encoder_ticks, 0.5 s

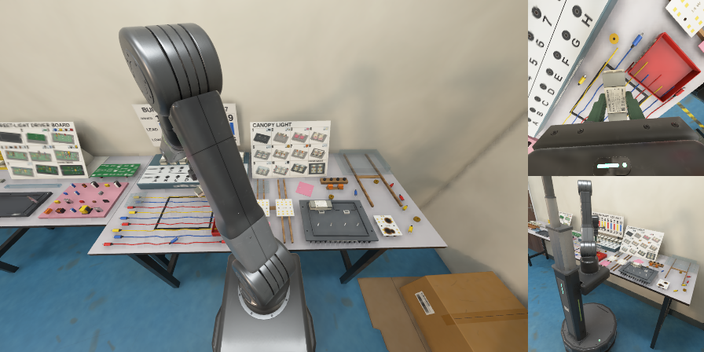R joints -43 31 99 1 47 -92, 418 252 142, 2 4 -100, -71 -70 -5, 34. Torso joints 465. Base. Head 0 45. Camera -88 2 709, 71 0 -71, 0 -100 0
1558,2405,3174,2064,2582,998,34,465,0,0,2048,2047,2559

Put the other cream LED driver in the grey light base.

1775,2373,3229,2070,2551,894,25,465,0,0,2048,2047,2559
